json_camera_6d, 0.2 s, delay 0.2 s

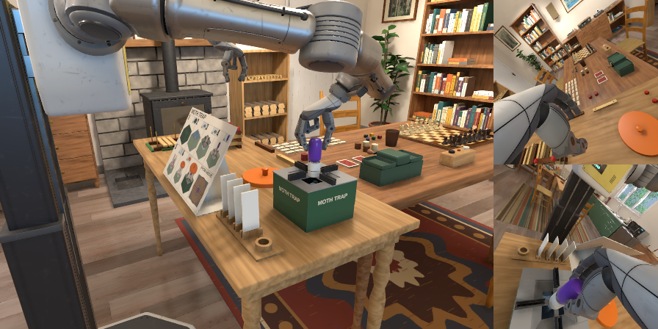R 196 -55 926, 2 94 33, -99 -1 11, 31, tips 14 24 134, 26 72 135, 6 71 135, -11 47 60. L -45 -330 1219, 2 94 34, -76 24 -60, 47, tips 13 -19 134, 25 -82 135, 6 -82 135, -11 -44 71. Base. Camera 487, -2 -94 -34
{"right": {"position": [0.196, -0.055, 0.926], "rotation": [-0.107, 0.334, -0.937, -0.994, -0.012, 0.109], "gripper": 0.031, "thumb": [0.014, 0.024, 0.134], "index": [0.026, 0.072, 0.135], "middle": [0.006, 0.071, 0.135], "ring": [-0.011, 0.047, 0.060]}, "left": {"position": [-0.045, -0.330, 1.219], "rotation": [0.649, 0.246, -0.720, -0.761, 0.239, -0.603], "gripper": 0.047, "thumb": [0.013, -0.019, 0.134], "index": [0.025, -0.082, 0.135], "middle": [0.006, -0.082, 0.135], "ring": [-0.011, -0.044, 0.071]}, "base": [0.000, 0.000, 0.000]}

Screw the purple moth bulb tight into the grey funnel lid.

{"right": {"position": [0.197, -0.055, 0.925], "rotation": [-0.843, 0.199, -0.500, -0.538, -0.279, 0.795], "gripper": 0.016, "thumb": [0.016, 0.038, 0.132], "index": [0.025, 0.067, 0.134], "middle": [0.007, 0.067, 0.134], "ring": [-0.011, 0.047, 0.060]}, "left": {"position": [-0.046, -0.331, 1.218], "rotation": [0.649, 0.247, -0.719, -0.760, 0.240, -0.603], "gripper": 0.047, "thumb": [0.013, -0.019, 0.134], "index": [0.026, -0.083, 0.135], "middle": [0.007, -0.083, 0.135], "ring": [-0.011, -0.044, 0.071]}, "base": [0.000, 0.000, 0.000]}
